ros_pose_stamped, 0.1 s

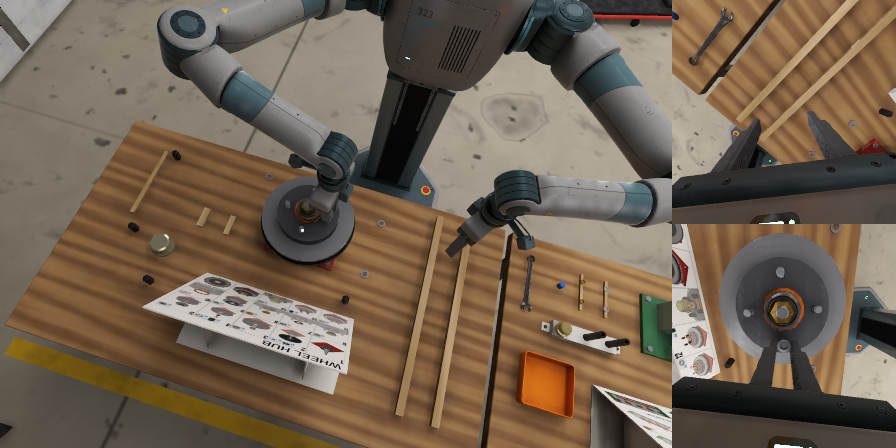R 528 -142 161, 0 0 -100, -98 19 0, 22. L 507 199 178, 0 0 -100, 80 -60 0, 80. Base. Camera 932 -59 1044, -39 -6 -92, -29 95 6
right_pose: {position: {x: 0.5284, y: -0.1423, z: 0.1614}, orientation: {x: -0.638, y: 0.770, z: 0.002, w: 0.000}}
right_gripper: {position: 0.0222}
left_pose: {position: {x: 0.5066, y: 0.1991, z: 0.1783}, orientation: {x: -0.894, y: -0.449, z: 0.000, w: 0.000}}
left_gripper: {position: 0.0797}
base: {forward: 0.0000, left: 0.0000, turn_left: 0.000}

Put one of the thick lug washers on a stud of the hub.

right_pose: {position: {x: 0.5286, y: -0.1432, z: 0.1576}, orientation: {x: -0.638, y: 0.770, z: 0.003, w: 0.001}}
right_gripper: {position: 0.0000}
left_pose: {position: {x: 0.5065, y: 0.1991, z: 0.1783}, orientation: {x: -0.894, y: -0.449, z: 0.000, w: 0.001}}
base: {forward: 0.0001, left: -0.0001, turn_left: 0.000}
